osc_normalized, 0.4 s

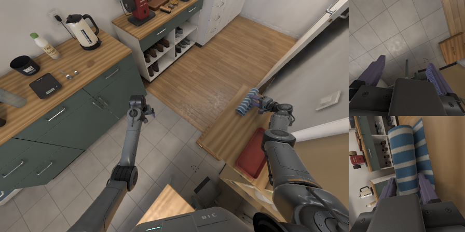R 560 -657 40, 78 25 -57, -47 -37 -80, 51. L 559 125 41, 0 0 -100, 0 -100 0, 94. Base. Camera 217 -10 787, 38 -7 -92, -18 -98 0

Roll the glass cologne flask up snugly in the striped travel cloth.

[-0.021, -0.016, 0.012, -0.131, 0.179, 0.002, -0.02, 0.000, 0.000, 0.000, 0.000, 0.000, 0.000, -1.00, 0.000, 0.000, 0.000]
